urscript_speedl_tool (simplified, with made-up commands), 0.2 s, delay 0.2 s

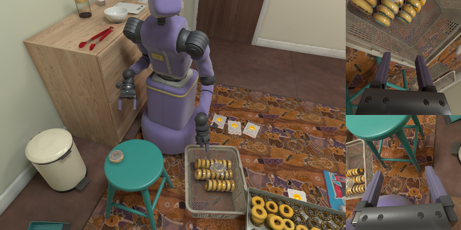R -219 771 827, 1 62 -79, -99 13 9, 68. L 194 961 721, 18 94 -30, 48 -35 -80, 40. Camera 1252, 2 70 71, 100 -2 0

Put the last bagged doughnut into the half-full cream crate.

right: speedl(in_tool([0.000, 0.000, 0.000, 0.00, 0.00, 0.00]), a=5)
right: rq_move(0)
left: speedl(in_tool([-0.185, 0.027, -0.144, -0.01, -0.26, 0.61]), a=5)
left: rq_move(94)
